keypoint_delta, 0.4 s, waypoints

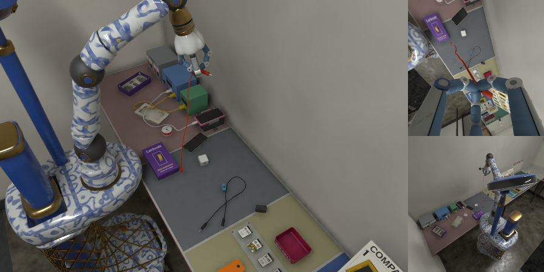R -17 595 835, 24 97 3, 91 -21 -36, 0, tips 0 -3 131, 8 6 131, -8 4 130. Base. Camera 1180, 0 73 69, 100 0 0

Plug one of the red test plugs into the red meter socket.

R483451498520498507546481503t500516486i478486477m522488478 B500500499
